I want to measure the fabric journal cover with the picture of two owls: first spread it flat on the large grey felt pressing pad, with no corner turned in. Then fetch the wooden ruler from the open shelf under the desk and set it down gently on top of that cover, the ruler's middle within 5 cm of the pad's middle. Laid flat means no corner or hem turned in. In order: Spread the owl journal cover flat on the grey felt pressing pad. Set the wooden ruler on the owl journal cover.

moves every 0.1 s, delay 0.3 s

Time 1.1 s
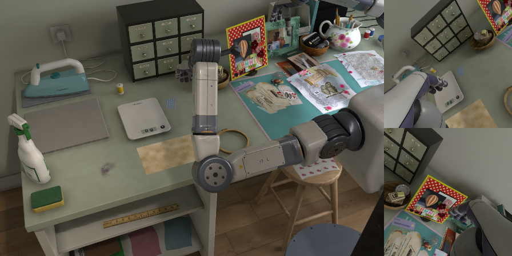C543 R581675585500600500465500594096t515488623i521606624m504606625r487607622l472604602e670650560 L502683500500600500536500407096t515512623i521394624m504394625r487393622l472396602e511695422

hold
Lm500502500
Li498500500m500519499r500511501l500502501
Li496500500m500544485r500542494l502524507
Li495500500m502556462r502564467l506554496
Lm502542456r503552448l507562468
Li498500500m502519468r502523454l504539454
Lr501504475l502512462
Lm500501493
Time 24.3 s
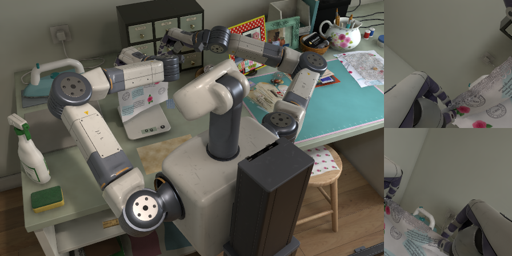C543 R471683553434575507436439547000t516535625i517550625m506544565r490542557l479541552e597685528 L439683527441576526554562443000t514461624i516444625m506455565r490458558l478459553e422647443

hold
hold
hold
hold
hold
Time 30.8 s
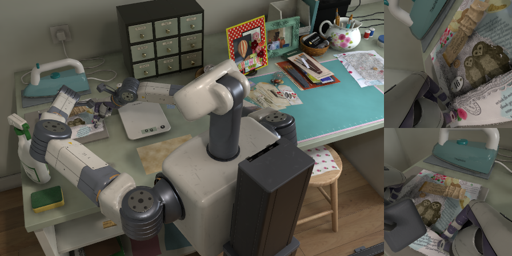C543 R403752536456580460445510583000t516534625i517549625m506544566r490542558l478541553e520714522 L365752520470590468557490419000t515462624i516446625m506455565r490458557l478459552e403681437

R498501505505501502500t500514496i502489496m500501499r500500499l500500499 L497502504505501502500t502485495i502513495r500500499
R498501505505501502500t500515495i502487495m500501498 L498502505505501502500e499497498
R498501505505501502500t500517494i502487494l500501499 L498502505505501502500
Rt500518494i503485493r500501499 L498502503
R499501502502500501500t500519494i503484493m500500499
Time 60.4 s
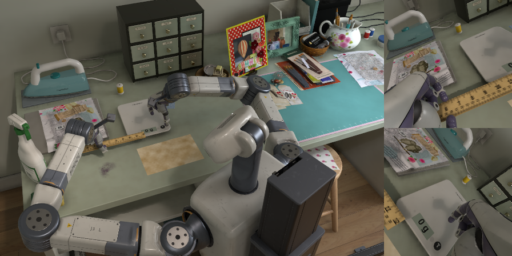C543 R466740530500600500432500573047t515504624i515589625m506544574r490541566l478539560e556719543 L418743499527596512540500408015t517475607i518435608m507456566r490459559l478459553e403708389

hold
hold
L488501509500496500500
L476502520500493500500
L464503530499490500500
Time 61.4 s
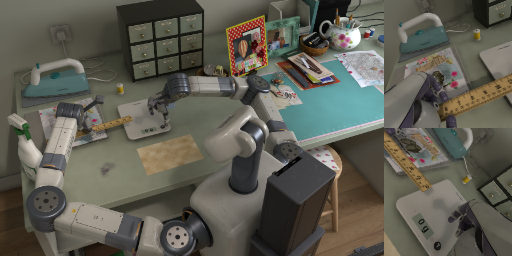C543 R466740530500600500432500573047t515504624i515589625m506544574r490541566l478539560e556719543 L405739512526596514551499414015t517475607i518435608m507456566r490459559l478459553e405706402

L458505535500488501500i501509496m500499498r500499498e521505550
L462508532500489501500l500499499
L470515525501491501500
L480522517501493501500i502508496m500500499
L488525509
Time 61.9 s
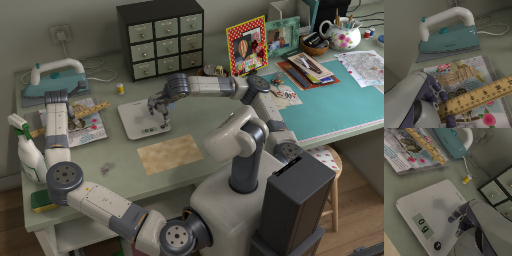C543 R466740530500600500432500573047t515504624i515589625m506544574r490541566l478539560e556719543 L383740530522596519568499426015t517475607i517434609m507455564r490458557l479459552e412707424

L495523504t499496498i501507497
L499519501t499498498i500506497
L500516500t499499498i500505498m500501502r500500501l501501501
L500512500m500501503r500501502l501501502
L500510500
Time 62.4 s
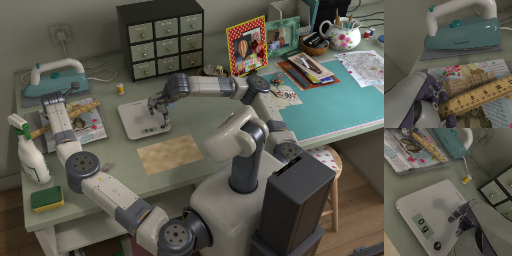C543 R466740530500600500432500573047t515504624i515589625m506544574r490541566l478539560e556719543 L374750538520596522574500433015t517474607i518434609m507455563r490457556l478458551e419713437

L500506500m500500502r500501502
hold
hold
Lt500499500i501503499
Lt499500500i500501500r500500499
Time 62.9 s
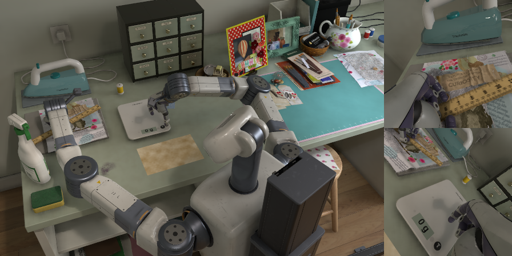C543 R466740530500600500432500573047t515504624i515589625m506544574r490541566l478539560e556719543 L374756538519596522574500433015t517475606i517434608m507456565r490458559l479459553e418716436

Lt500502500i500498500m500500499
Lt499505501i499495500
Lt498510501i499488499m500500502r500500502l500501501
Lt499506500i499490499m500501505r500502503
Lt500503499i499494499m500500506r500502504l500501502
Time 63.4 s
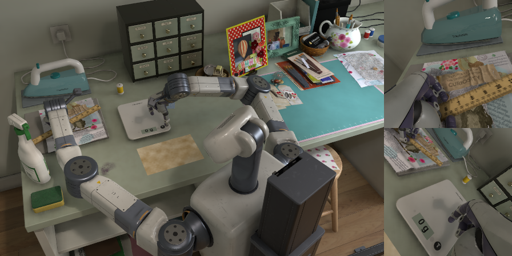C543 R466740530500600500432500573047t515504624i515589625m506544574r490541566l478539560e556719543 L374756538519596522574500433016t517475607i517434609m507456566r490458559l479459553e418716436

Lm500500506r500502503
Lr500500502l500500502
Lr500500502
Lr500500502l500500502
Lm500500501r500500502
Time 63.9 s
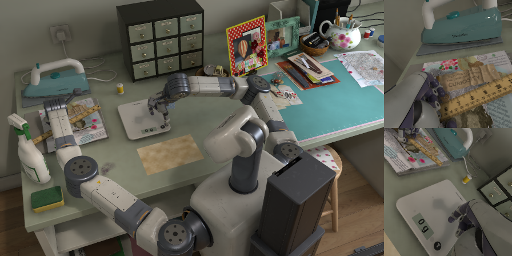C543 R466740530500600500432500573047t515504624i515589625m506544574r490541566l478539560e556719543 L374756538519596522574500433028t516483607i516423607m507456571r490461562l478460555e418716436

Ll500500502
L500498500r500499501
L500489500
L501478499l501501501
L503470494499500500500l501501501
L505468488498500501500e496478487
L508469478498500502500
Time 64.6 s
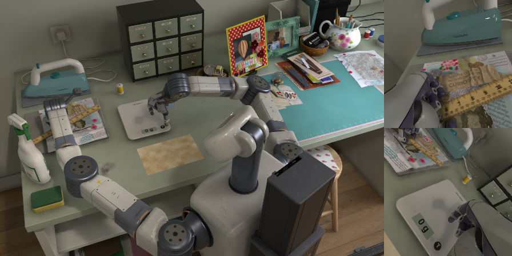C543 R466740530500600500432500573047t515504624i515589625m506544574r490541566l478539560e556719543 L374753538519596522574500433028t516483606i516423607m507456574r490460566l478460558e418715437

L512472470497500503500
L515475462496500503500
L517476460495500503500
L517478459495500503500
L516481463496500503500e494481464
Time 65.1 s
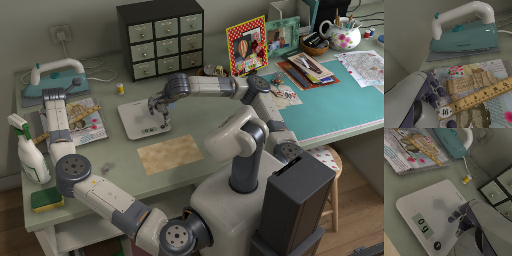C543 R466740530500600500432500573047t515504624i515589625m506544574r490541566l478539560e556719543 L377740530517597519574500433028t516483606i516423607m507456574r490460566l479461559e414706427

L512485470496500503500e497486472
L509489480e499490482
L505494489e499497491
hold
hold
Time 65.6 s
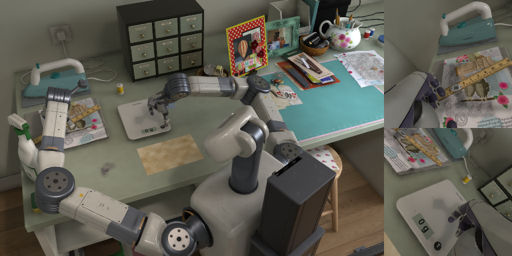C543 R466740530500600500432500573047t515504624i515589625m506544574r490541566l478539560e556719543 L384730512511599513575501434028t516483606i516423607m507456574r490460566l479461559e409697408

hold
hold
hold
hold
hold
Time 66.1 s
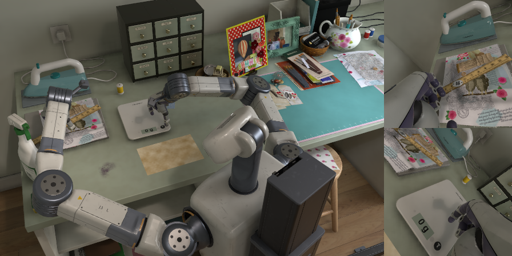C543 R466740530500600500432500573047t515504624i515589625m506544574r490541566l478539560e556719543 L385728509510599512575500433028t516483606i516423607m507456574r490460566l479461559e409696405

hold
hold
hold
hold
hold
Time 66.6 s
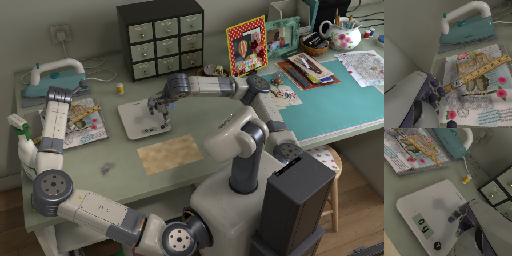C543 R466740530500600500432500573047t515504624i515589625m506544574r490541566l478539560e556719543 L386728509511599511575500433028t516483606i516423607m507456574r490460566l479461559e409696405

hold
hold
hold
hold
hold
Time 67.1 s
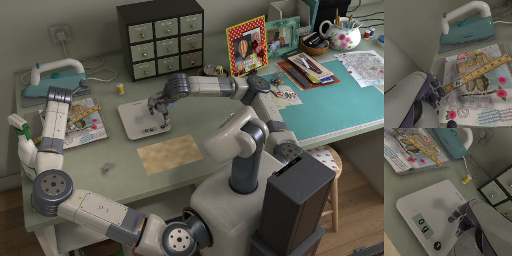C543 R466740530500600500432500573047t515504624i515589625m506544574r490541566l478539560e556719543 L386728509511599511575500433028t516483606i516423607m507456574r490460566l479461559e409696405

done
